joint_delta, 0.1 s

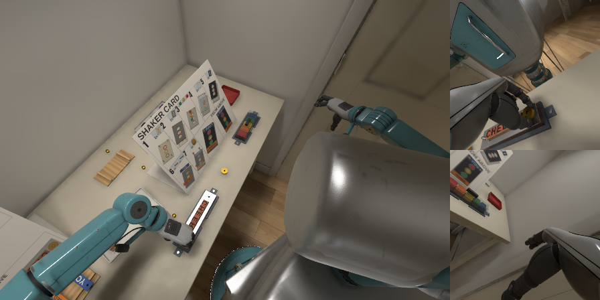R joints -48 56 55 130 40 -47 24, 398 -522 931, 29 -25 -92, 95 -7 32, 96, tips 15 -12 123, 21 106 124, 4 106 125. L joints 91 55 -103 120 113 -66 -82, 313 173 845, 0 0 -100, 73 68 0, 4, tips 5 -32 125, 25 -60 126, 7 -44 70. Torso joints 257. Base. Camera 167 146 1528, 43 -33 -84, -55 -83 4

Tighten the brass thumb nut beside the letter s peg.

Rt500500500i500500500m500500500 L500499500500500500500496t499492499i501506498m500500499 B500500500
